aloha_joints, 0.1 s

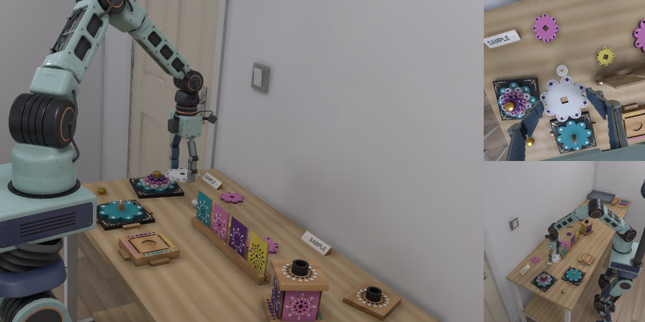R joints -40 44 -32 97 29 47 5, 532 159 125, 1 0 -100, -16 -99 0, 97. Torso joints 405. Base. Camera -448 -1085 723, 66 67 -33, 73 -67 10
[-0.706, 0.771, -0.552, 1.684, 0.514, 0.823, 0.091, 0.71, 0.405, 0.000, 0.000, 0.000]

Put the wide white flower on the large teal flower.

[-0.813, 0.675, -0.555, 1.850, 0.497, 0.754, 0.148, 0.60, 0.405, 0.000, 0.000, 0.000]
